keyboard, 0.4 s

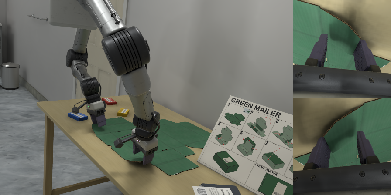R 44 503 1000, 3 94 34, -62 -25 74, 52. L -162 505 1281, 33 94 -8, -51 25 82, 52. Base. Camera 542, 3 27 96, 99 -11 0

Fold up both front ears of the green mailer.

R> r4 w2 i2 e2 j1 x2 L> d1 r3 k1 q1 l2 x2
